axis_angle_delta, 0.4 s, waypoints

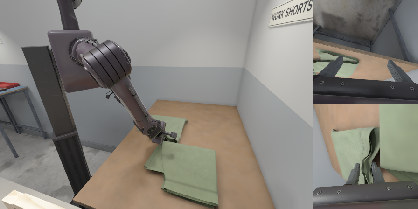R 358 -324 45, 56 47 -68, -52 -43 -74, 28. L 322 89 96, 47 -33 -82, 57 82 0, 110. Base. Camera -13 -900 538, 46 79 -40, 85 -52 -4

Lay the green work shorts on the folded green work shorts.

right position: -1.8 -1.4 1.6; rotation: -0.78 0.63 -0.01 1.5; gripper: 3.1
left rotation: -0.78 0.62 0.08 0.1; gripper: 11.0
base: 0.0 0.0 0.0
